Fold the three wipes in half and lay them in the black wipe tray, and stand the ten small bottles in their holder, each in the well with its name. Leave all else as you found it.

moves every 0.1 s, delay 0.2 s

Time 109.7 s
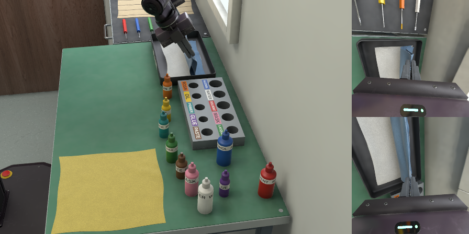C538 R513684563549587507586451512002e447588499 L505684613548588506587452513002e417583643

R489509497500500501500 L489509498500500501500
R489509497500500501500 L489509498500500501500
R489509498500500501500 L489509498500500501500
R490508498500500502500 L490508498500500502500
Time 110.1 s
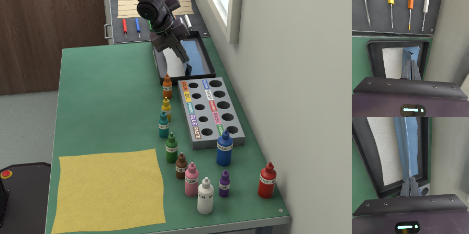C538 R508688562547588507587452512002e447590498 L501689612546588506587453513002e416585644

R490508497 L490509497
R490509497500500501500 L490509497500500501500
R490510497500500501500 L489509498500500502500
R491508498500500502500 L491508498e503501496
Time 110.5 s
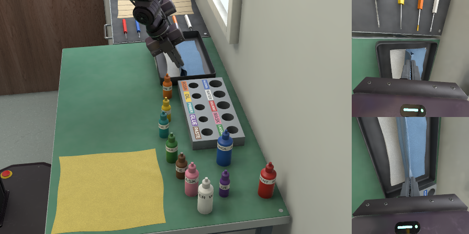C538 R504693561545589507588454513002e447592497 L497693612544589506588455513002e415587644

R492507498e499503505 L492507498500500501500e503502495
R493506498500500501500 L494505498500500501500
R494504498 L494504499
R495503498500500501500 L495503499500500501500
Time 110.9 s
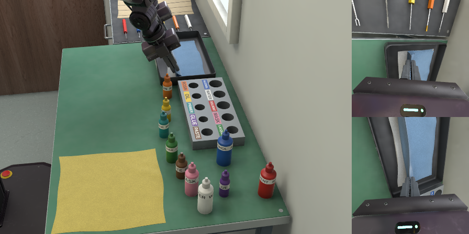C538 R500697561543590507589456513002e447594497 L493697611542590506589457513002e415588644

hold
L499500499
hold
hold
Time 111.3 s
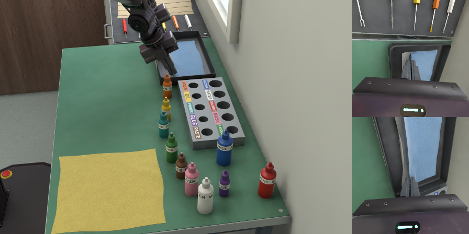C538 R499699561542590507590457513002e446594497 L492699611541591506590458514002e415589644

R499499499500500500522 L499498499500500500522
hold
L499499499
hold
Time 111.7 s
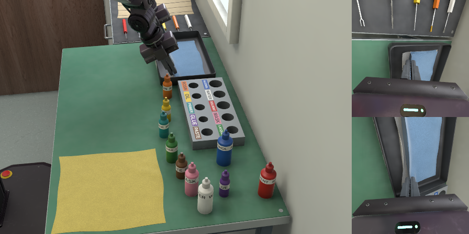C538 R499699561542591506590458513002e446594497 L492699611541591506590459514002e415589644

hold
hold
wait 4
R497496499 L497496499
R495493498 L495492499
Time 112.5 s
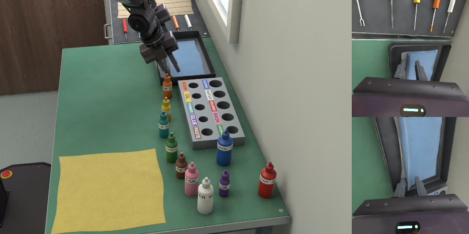C538 R499699561542591506590458513024e446594497 L492699611541591506590459514024e415589644

R494490498 L494489499
R493488498 L493488498
R492486498 L492486499
R491485498 L491484498
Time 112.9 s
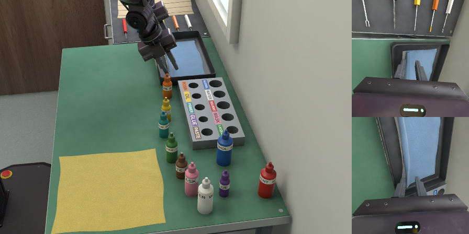C538 R497696560542591507590457513024e447593496 L490696611541591505590459514024e414587646

R489482498 L490482498
R488480497499500501500 L489480497500500501500
R488480497499500502500 L488480497500500502500
R489481498500500503500 L489480498500500503500
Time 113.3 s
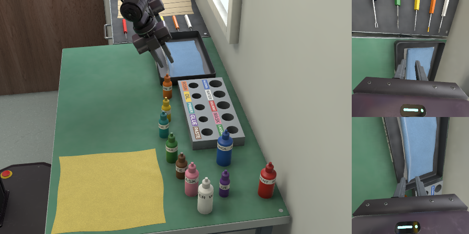C538 R493689560542591506590458513024e448589492 L486689610541591505590459514024e411584649

R489483497500500503500e501489498 L489483498500500503500e499489502
R491485498500500502500 L491485497500500502500
R494491498 L494491498
R498497499500500501500 L498497500500500501500
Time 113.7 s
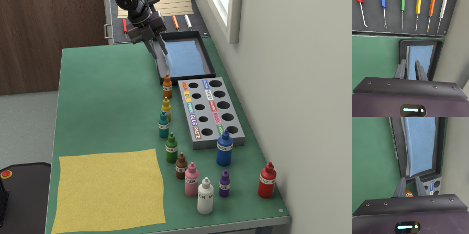C538 R489681559539592506591461513024e449584490 L481681609538593505592462514024e409579652

hold
R499500499 L500499499
hold
hold
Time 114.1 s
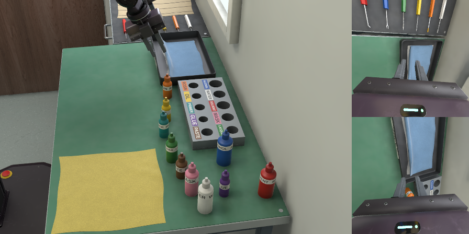C538 R488680559537593506592462513024e449583489 L481680609537593505592463514024e409578652

R489497494500500502526 L489497494500500502526
R479496488499500503500 L479496488499500503500
R474496484499500504500 L473496484499500504500
R471496481500500505500 L471496482500500505500
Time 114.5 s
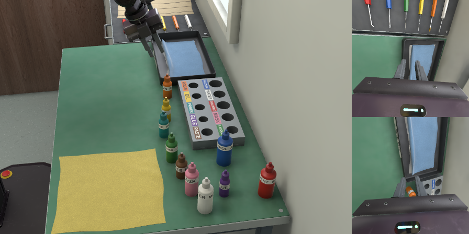C538 R485679558536593505592464513025e449582488 L478679608535594505593465514024e409578652

R470496477500500506500 L470496477500500506500e509496492
R470498473499500507500 L470497472499500507500
R472499468499500507500 L472499468499500507500
R475500464499500507500e494496470 L474501464499500508500
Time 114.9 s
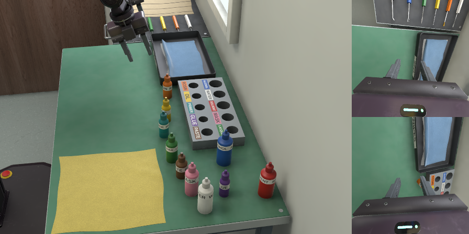C538 R473677549528596505595471514050e449581479 L466677599528596503595472514050e409577652

R479502461499500507500e492495469 L478502461499500507500
R482504459499500507500 L482503459500500506500
R484505459499500506500 L484504459500500506500
R487505458499500505500 L486505458499500506500
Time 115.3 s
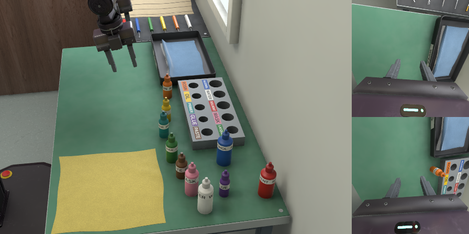C538 R462679530517599503597483514050e445580461 L455679581516599502598484515050e419579641

R488506458499500505500 L489506458499500505500e519506465
R490506459499500505500 L490506459499500504500e517506462
R491507460499500505500 L492506460499500504500e513511465
R493507462499500504500 L492507461499500504500e511511464
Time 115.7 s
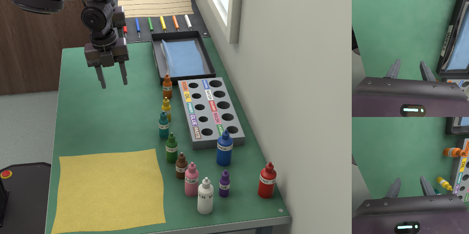C538 R458681512509600502599491514050e438580446 L450681562508600501599492515050e427582626

R495508464499500503500 L494508465499500503500e509509465
R496507468499500503500 L495508469500500503500e506511469
R496507472 L497507473500500502500e504509472
R498507476500500502500 L497507476499501502500e502509477
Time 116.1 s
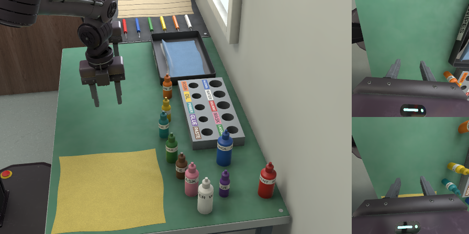C538 R456685495504600501599496515050e429580435 L448685546503600501599497515050e431586611

R498507480 L498507480e501508480
R498506483499500501500 L499506483499500501500
R499505487499500501500 L499505487
R499503490 L499504490
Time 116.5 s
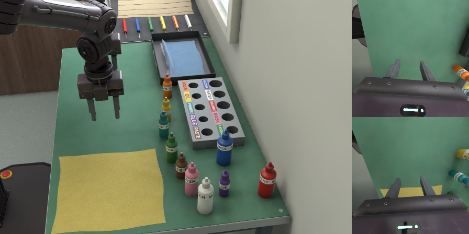C538 R455688487501600501599498515050e425580431 L448688537500600500599500514050e432589604

R499501495 L499502495500500500500
R499500499
L499499501
hold
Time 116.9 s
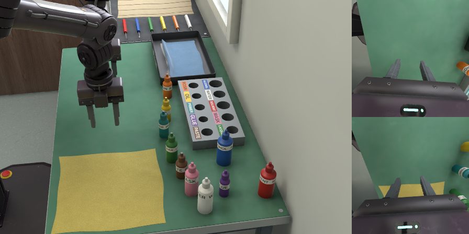C538 R456689483501600500599499515050e423581429 L448690533499600500599501515050e432591599

hold
hold
R499499501 L499499502
R499499502
R499499503 L499500502
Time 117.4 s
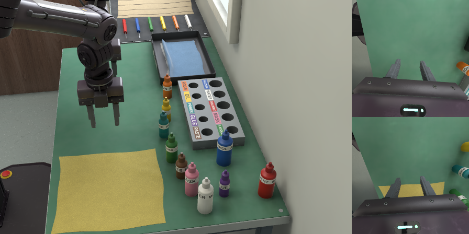C538 R455689483501600500599499515050e423581429 L448689533499600500599501515050e432591599

hold
hold
hold
B500498500
B500492500
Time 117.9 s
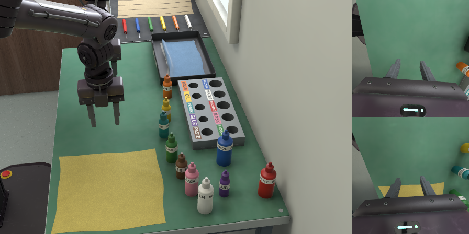C538 R456689483501600500599499515050e423581429 L448690533500600500599501515050e432591599

B500484500
B500474499
B500466499
B500459499
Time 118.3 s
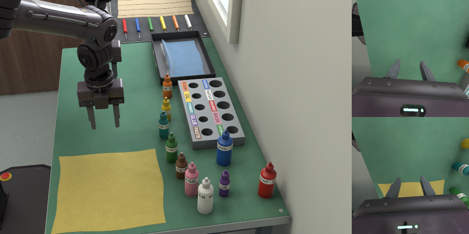C538 R456689478501600500599499515050e424581422 L449690528500600499599501514050e433591593

B500453499
B500449499
B500447499
B500445499
